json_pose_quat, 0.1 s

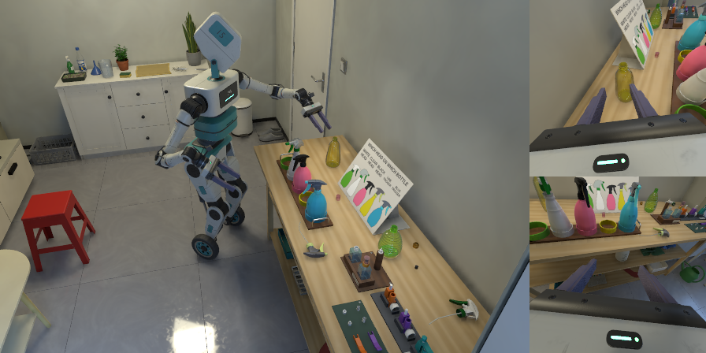R 416 -453 148, 80 23 -56, 27 -96 0, 99. L 673 176 192, 74 -36 -56, -44 -90 0, 56. Base. Camera 1214 -1763 1239, -36 74 -57, 91 42 -2
{"right": {"position": [0.416, -0.453, 0.148], "rotation": [0.065, -0.874, -0.121, -0.467], "gripper": 0.099}, "left": {"position": [0.673, 0.176, 0.192], "rotation": [0.106, 0.861, -0.199, 0.455], "gripper": 0.056}, "base": [0.000, 0.000, 0.000]}

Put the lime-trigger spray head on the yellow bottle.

{"right": {"position": [0.417, -0.452, 0.148], "rotation": [0.064, -0.874, -0.121, -0.466]}, "left": {"position": [0.673, 0.178, 0.192], "rotation": [0.107, 0.861, -0.199, 0.456]}, "base": [0.000, 0.000, -0.031]}
